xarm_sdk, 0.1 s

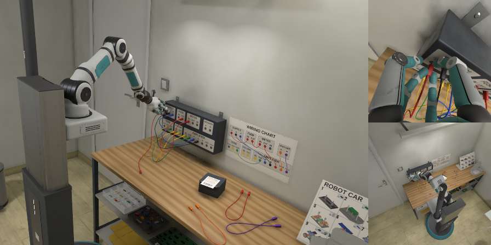R 785 213 1036, 77 -5 -63, -26 -93 -25, 51, tips 0 -36 146, 25 -8 147, 31 43 146, 2 11 146, -5 -10 144. Base. Camera -532 -1284 1688, 68 65 -34, 72 -69 9
arm.set_servo_cartesian([784.9, 212.7, 1036.2, -158.7, -47.2, -31.8])
arm.set_gripper_position(275)
arm.move_thumb(0.0, -36.4, 146.5)
arm.move_index(24.8, -8.0, 146.8)
arm.move_middle(30.9, 42.7, 146.4)
arm.move_ring(2.1, 11.4, 145.8)
arm.move_little(-4.9, -10.1, 143.7)
base.move(0.0, 0.0, 0.0)

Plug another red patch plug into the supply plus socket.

arm.set_servo_cartesian([786.4, 212.6, 1036.9, -158.6, -47.2, -31.8])
arm.set_gripper_position(212)
arm.move_thumb(0.0, -22.6, 146.5)
arm.move_index(20.9, -7.0, 146.8)
arm.move_middle(23.5, 32.2, 149.4)
arm.move_ring(-4.2, 20.7, 146.8)
arm.move_little(-15.2, -13.7, 143.7)
base.move(0.1, 0.0, 0.0)
